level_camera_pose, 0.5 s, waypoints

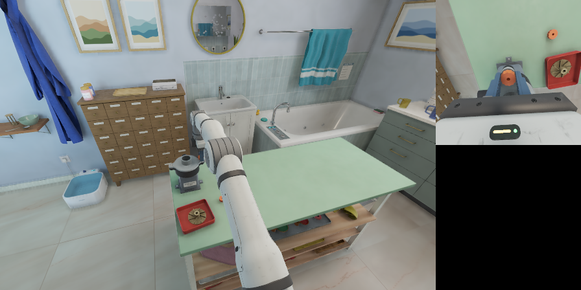R -88 597 784, 0 100 0, 26 0 -96, 29. Camera 1598, 0 55 83, 100 0 0
R478649446500600500526500404029

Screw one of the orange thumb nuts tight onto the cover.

R478649446500600500425500433021
